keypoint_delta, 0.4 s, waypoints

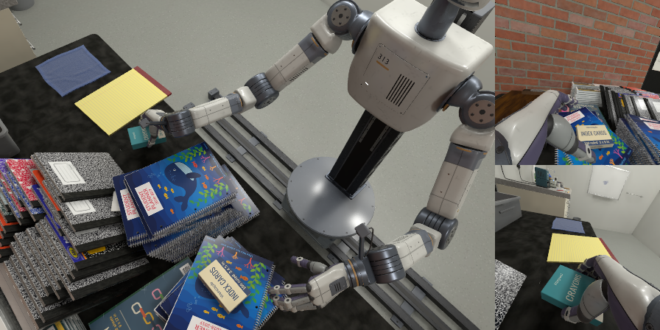R -271 964 708, -44 90 -9, -40 -10 91, 69, tips 16 3 124, 21 88 126, 4 87 125, -13 86 122, -27 92 108. L 151 796 196, -75 59 30, 56 32 77, 96, tips 15 9 124, 21 -102 125, 4 -102 125, -13 -103 122, -28 -100 105. Base. Camera 1030, 7 85 53, 100 -8 0

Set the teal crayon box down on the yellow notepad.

R493500514494498513506501486t498521499i500491499m500494499r500497500l500499501 L492501500504505502498501496t500500500i500500500m500500500r500500500l500499500
